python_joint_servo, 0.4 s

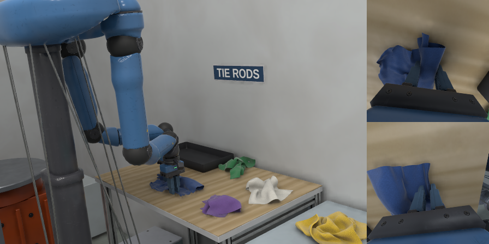R joints -35 -7 95 0 -88 -55, 336 -37 873, 1 0 -100, -100 1 -1, 17. L joints -18 0 88 0 -88 -72, 415 103 876, 0 0 -100, 100 -1 0, 38. Torso joints 845. Base. Camera -632 -1452 1544, 58 78 -22, 79 -61 -9
right.servo_j([-0.608, -0.115, 1.649, 0.001, -1.528, -0.958])
right.gripper.move(0.017)
left.servo_j([-0.323, 0.001, 1.536, 0.003, -1.534, -1.255])
left.gripper.move(0.038)
torso.move(0.845)
base.move(0.000, 0.000, 0.000)

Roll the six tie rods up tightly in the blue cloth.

right.servo_j([-0.602, -0.104, 1.629, -0.002, -1.524, -0.963])
right.gripper.move(0.008)
left.servo_j([-0.322, 0.003, 1.534, 0.005, -1.535, -1.256])
left.gripper.move(0.033)
